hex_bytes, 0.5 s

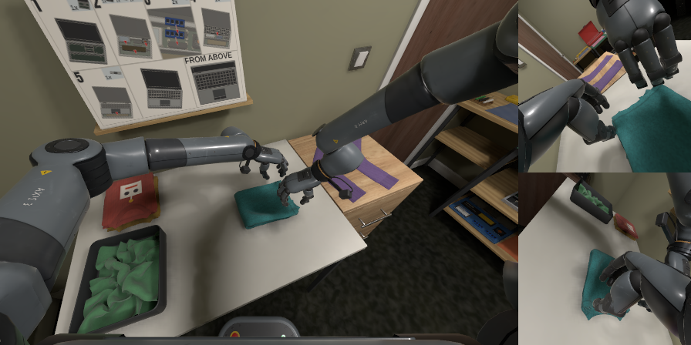R 116 539 349, 2 100 3, -100 2 5, 36, tips 17 20 124, 26 73 125, 6 73 125, -15 73 121. L 56 546 471, 13 99 4, -96 13 -26, 36, tips 17 -21 124, 26 -73 125, 6 -73 125, -15 -74 121. Base. Head 0 49. Camera 640, 0 75 66, 100 0 0

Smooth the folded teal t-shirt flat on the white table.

8748807C17C77EFAC49F88008008008008008008008008008008008007FA9767A282B80D858A03800800800800800800800800800800800800800800800800800
